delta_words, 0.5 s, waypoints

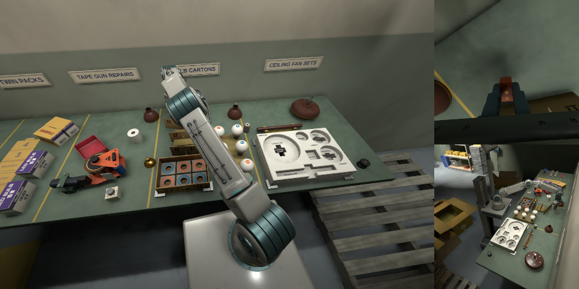R -208 609 704, -1 100 0, 95 1 -31, 18. Base. Camera 669, 0 79 62, 100 0 0

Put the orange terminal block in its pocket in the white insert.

R right 80 up 83 near 32 ccw 2 close 3 B500500500
